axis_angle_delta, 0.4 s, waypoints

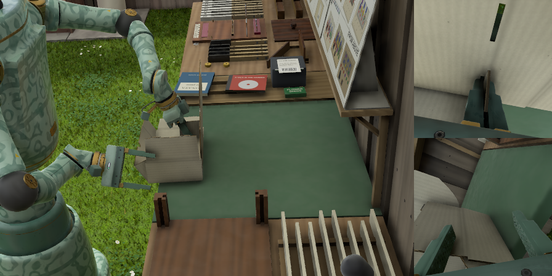R 459 -186 868, 98 -1 -20, -17 -59 -79, 76. L 549 86 818, 42 -1 -91, -1 100 -1, 2. Base. Camera 732 -1510 1759, -7 86 -51, 100 4 -7

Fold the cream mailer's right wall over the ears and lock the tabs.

right position: 4.8 4.0 0.1; rotation: -1.00 0.05 -0.06 12.3; gripper: 6.6
left position: -0.2 0.2 -1.6; rotation: 0.32 0.64 -0.69 3.2; gripper: 0.0
base: 0.0 0.0 0.0
